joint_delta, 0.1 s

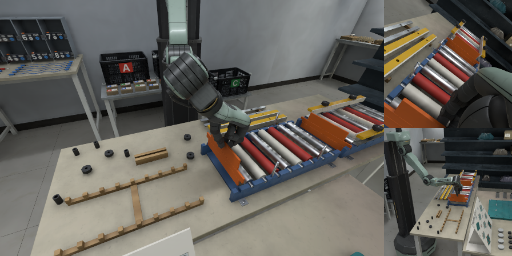R joints -7 37 70 41 -113 -92, 619 184 145, -1 4 -100, -39 92 4, 0, tips 20 47 148, 30 66 150, 8 66 150, -14 51 67. Torso joints 720. Base. Camera 1017 82 487, -81 0 -59, -1 100 2

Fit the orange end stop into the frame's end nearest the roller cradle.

R500494494497509491499t503524490i498488496m499489495r500499501 B500500500
